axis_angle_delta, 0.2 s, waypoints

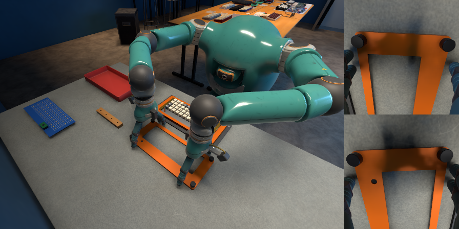R 632 -65 23, -1 -2 -100, -100 -1 1, 126, tips 0 -75 146, 12 73 147, -12 73 147. L 631 145 25, -2 -1 -100, 100 0 -2, 126, tips 0 76 145, 12 -73 146, -12 -72 147. Base. Camera 887 257 501, -56 -46 -69, -64 76 1

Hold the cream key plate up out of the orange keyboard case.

right position: -0.3 -0.4 2.3; rotation: 0.64 0.26 0.72 0.6; thumb: 0.0 0.1 0.0; index: 0.0 0.0 0.0; middle: 0.0 0.0 0.0
left position: -0.5 -0.4 2.3; rotation: 0.64 -0.72 0.25 0.6; thumb: 0.0 0.0 0.0; index: 0.0 0.0 0.0; middle: 0.0 0.0 0.0
base: 0.0 0.0 0.0
